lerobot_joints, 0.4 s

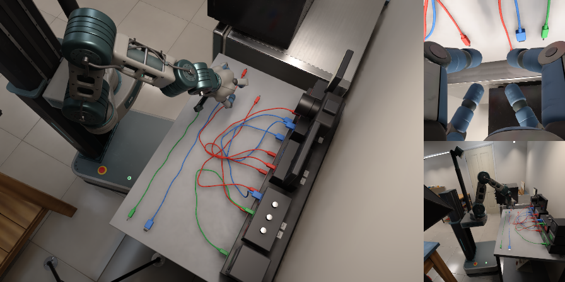R joints 60 -74 13 124 -27 15 -79, 508 102 130, 28 52 -81, -36 83 42, 49, tips 0 -34 157, 34 0 157, 0 34 157, -34 0 158. Torso joints 563. Base. Camera 588 -470 1035, -9 37 -93, 96 27 2
{"j1.pos": 60.0, "j2.pos": -74.4, "j3.pos": 13.4, "j4.pos": 123.8, "j5.pos": -26.8, "j6.pos": 14.9, "j7.pos": -79.4, "grip.pos": 31, "thumb_x.pos": 0.0, "thumb_y.pos": -33.8, "thumb_z.pos": 157.4, "index_x.pos": 34.0, "index_y.pos": 0.0, "index_z.pos": 157.3, "middle_x.pos": 0.0, "middle_y.pos": 34.2, "middle_z.pos": 157.3, "ring_x.pos": -33.9, "ring_y.pos": 0.0, "ring_z.pos": 157.7, "t1.pos": 562.7, "forward.pos": 0.0, "left.pos": 0.0, "turn_left.pos": 0.0}

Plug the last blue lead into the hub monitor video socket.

{"j1.pos": 54.6, "j2.pos": -73.7, "j3.pos": 18.1, "j4.pos": 119.1, "j5.pos": -29.3, "j6.pos": 21.1, "j7.pos": -86.6, "grip.pos": 31, "thumb_x.pos": 0.0, "thumb_y.pos": -34.5, "thumb_z.pos": 157.3, "index_x.pos": 34.0, "index_y.pos": 0.0, "index_z.pos": 157.1, "middle_x.pos": 0.0, "middle_y.pos": 34.0, "middle_z.pos": 157.6, "ring_x.pos": -34.0, "ring_y.pos": 0.0, "ring_z.pos": 157.7, "t1.pos": 562.7, "forward.pos": 0.0, "left.pos": 0.0, "turn_left.pos": 0.0}
